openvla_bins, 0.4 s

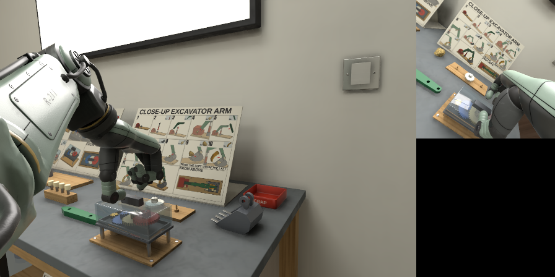R -148 113 509, 6 98 20, 51 -20 84, 20, tips 22 28 129, 23 81 130, 8 52 90, -13 49 80. Base. Camera 280, -3 -99 -14

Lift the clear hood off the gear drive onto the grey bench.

128 133 129 128 130 128 32 128 130 128 129 125 128 128 128 128 128 128 128 128 128 128
